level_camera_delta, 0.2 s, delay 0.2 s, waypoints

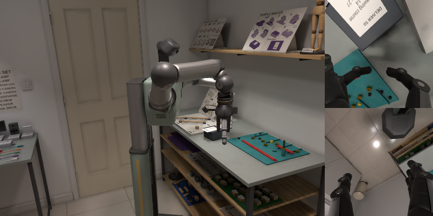R 254 450 1107, 0 100 -1, 19 1 98, 126, tips 0 -75 145, 23 74 147, 0 74 147, -23 74 147. L 477 701 1922, 0 100 -4, 30 4 95, 30, tips 0 25 129, 23 -103 129, 0 -23 131, -23 -100 131. Base. Camera 800, -1 27 96, 100 5 0

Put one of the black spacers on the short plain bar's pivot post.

R500499500501500500500 L553534432496499494499t500501500i500500501m500500500r500497497 B500500500
